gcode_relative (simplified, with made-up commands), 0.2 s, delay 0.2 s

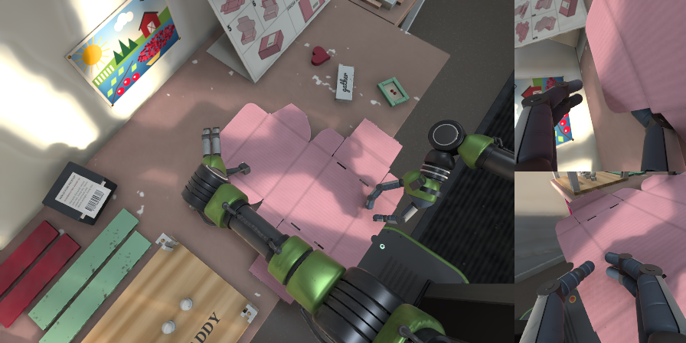R 327 -49 18, 42 78 -47, 88 -47 0, 15, tips 0 -17 146, 12 15 146, -12 15 146. L 749 60 63, 60 -65 -46, -31 33 -89, 50, tips 0 34 146, 12 -33 147, -12 -33 147. Base. Camera 440 243 826, 22 -23 -95, -79 -61 -3

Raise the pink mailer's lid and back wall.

T1 G91 G1 X20.5 Y5.1 Z3.7 A3.7 B-3.3 C-10.4 S15.8
T2 G91 G1 X0.0 Y0.0 Z0.0 A0.0 B0.0 C0.0 S50.5
